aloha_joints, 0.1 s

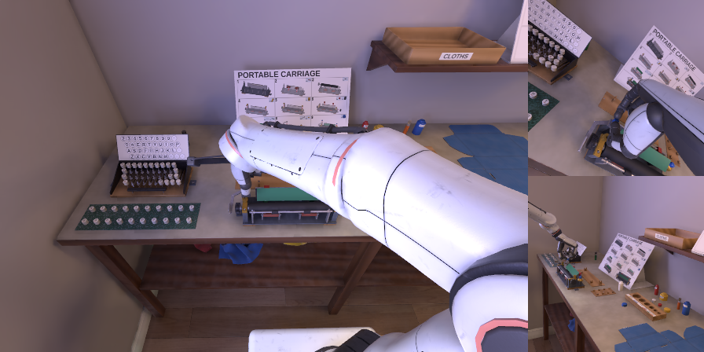R joints -28 -8 126 -42 39 40, 518 196 90, 0 -1 -100, 100 0 0, 0, tips 24 51 154, 26 81 156, 9 63 89, -14 60 80, -31 59 72. Torso joints 409. Base. Camera 22 155 628, 71 -2 -71, -2 -100 0
[-0.495, -0.147, 2.193, -0.726, 0.681, 0.706, 0.00, 0.024, 0.051, 0.154, 0.026, 0.081, 0.156, 0.009, 0.063, 0.089, -0.014, 0.060, 0.080, -0.031, 0.059, 0.072, 0.409, 0.000, 0.000, 0.000]

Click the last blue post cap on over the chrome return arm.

[-0.498, -0.139, 2.205, -0.740, 0.662, 0.736, 0.00, 0.026, 0.059, 0.151, 0.027, 0.073, 0.152, 0.009, 0.064, 0.089, -0.015, 0.060, 0.080, -0.030, 0.059, 0.073, 0.409, 0.000, 0.000, 0.000]
